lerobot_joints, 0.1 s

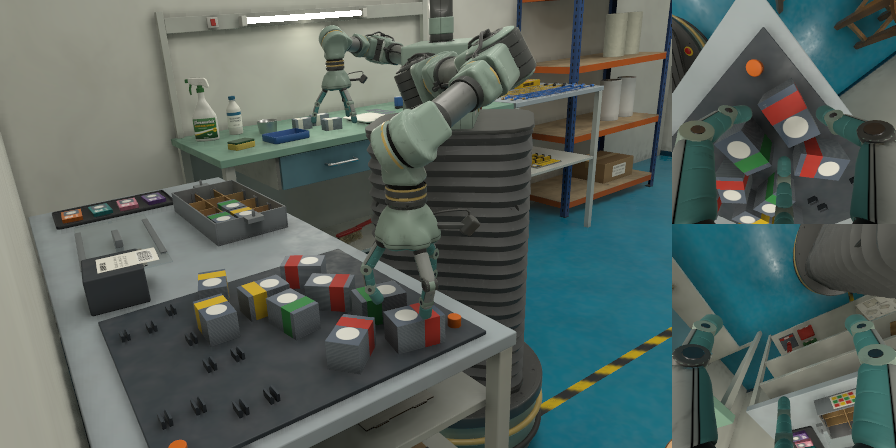R joints 100 48 -83 126 -117 121 133, 384 -203 199, 0 0 -100, 10 100 0, 142, tips 0 -82 147, 71 41 147, -71 41 147. L joints 70 127 -99 74 -94 84 45, -28 765 81, 0 -1 -100, -60 80 0, 82, tips 0 49 147, 42 -25 147, -42 -24 147. Torso joints 316. Base. Camera -178 1504 478, 31 -89 -34, -95 -31 -8
{"right_j1.pos": 99.9, "right_j2.pos": 48.2, "right_j3.pos": -82.5, "right_j4.pos": 125.7, "right_j5.pos": -117.3, "right_j6.pos": 120.8, "right_j7.pos": 133.1, "right_grip.pos": 100, "right_thumb_x.pos": 0.0, "right_thumb_y.pos": -81.8, "right_thumb_z.pos": 146.7, "right_index_x.pos": 70.7, "right_index_y.pos": 40.8, "right_index_z.pos": 146.7, "right_middle_x.pos": -70.7, "right_middle_y.pos": 40.8, "right_middle_z.pos": 146.7, "left_j1.pos": 69.8, "left_j2.pos": 127.1, "left_j3.pos": -98.7, "left_j4.pos": 73.9, "left_j5.pos": -94.5, "left_j6.pos": 83.5, "left_j7.pos": 45.1, "left_grip.pos": 57, "left_thumb_x.pos": 0.0, "left_thumb_y.pos": 48.9, "left_thumb_z.pos": 146.6, "left_index_x.pos": 42.2, "left_index_y.pos": -24.6, "left_index_z.pos": 146.8, "left_middle_x.pos": -42.2, "left_middle_y.pos": -24.0, "left_middle_z.pos": 146.9, "t1.pos": 316.0, "forward.pos": 0.0, "left.pos": 0.0, "turn_left.pos": 0.0}

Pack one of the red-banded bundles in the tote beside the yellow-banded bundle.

{"right_j1.pos": 100.0, "right_j2.pos": 48.2, "right_j3.pos": -82.5, "right_j4.pos": 125.8, "right_j5.pos": -117.3, "right_j6.pos": 120.8, "right_j7.pos": 133.2, "right_grip.pos": 100, "right_thumb_x.pos": 0.0, "right_thumb_y.pos": -81.8, "right_thumb_z.pos": 146.7, "right_index_x.pos": 70.7, "right_index_y.pos": 40.8, "right_index_z.pos": 146.8, "right_middle_x.pos": -70.7, "right_middle_y.pos": 40.8, "right_middle_z.pos": 146.8, "left_j1.pos": 70.2, "left_j2.pos": 127.3, "left_j3.pos": -99.1, "left_j4.pos": 74.1, "left_j5.pos": -94.6, "left_j6.pos": 82.9, "left_j7.pos": 45.6, "left_grip.pos": 58, "left_thumb_x.pos": 0.0, "left_thumb_y.pos": 48.3, "left_thumb_z.pos": 146.6, "left_index_x.pos": 41.7, "left_index_y.pos": -24.2, "left_index_z.pos": 146.8, "left_middle_x.pos": -41.9, "left_middle_y.pos": -24.5, "left_middle_z.pos": 146.9, "t1.pos": 316.0, "forward.pos": 0.0, "left.pos": 0.0, "turn_left.pos": 0.0}
